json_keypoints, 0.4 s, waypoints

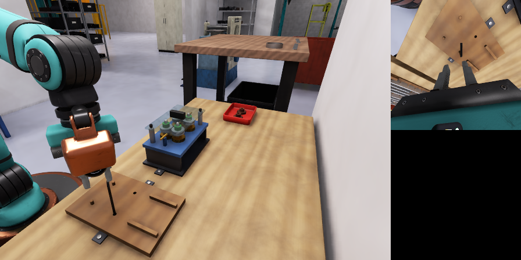R 659 -79 121, 9 -11 -99, 63 78 -3, 30. Camera 952 -309 412, -29 82 -49, 94 33 0
{"arm": {"points": [648.0, -65.5, 239.7, 643.4, -98.6, 121.7, 675.1, -59.4, 120.3]}}

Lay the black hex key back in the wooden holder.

{"arm": {"points": [580.3, -71.2, 224.3, 633.4, -116.3, 123.4, 639.4, -66.7, 116.9]}}
